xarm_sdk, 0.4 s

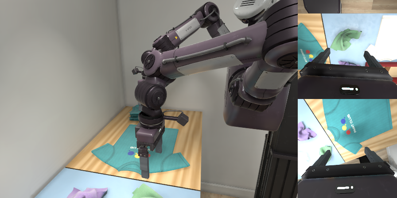R 455 73 287, 1 5 -100, -28 -96 -5, 110. L 332 391 241, 0 0 -100, 0 100 0, 110. Base. Camera 165 847 610, 33 -88 -34, -94 -34 -3
right.set_servo_cartesian([455.0, 73.3, 286.8, -177.3, 0.1, -16.5])
right.set_gripper_position(850)
left.set_servo_cartesian([331.6, 390.7, 241.2, -179.9, -0.1, 180.0])
left.set_gripper_position(850)
base.move(0.0, 0.0, 0.0)

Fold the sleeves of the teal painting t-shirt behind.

right.set_servo_cartesian([485.9, 68.7, 286.8, -174.1, 2.7, -44.0])
left.set_servo_cartesian([331.8, 390.7, 241.1, -179.8, -0.2, 180.0])
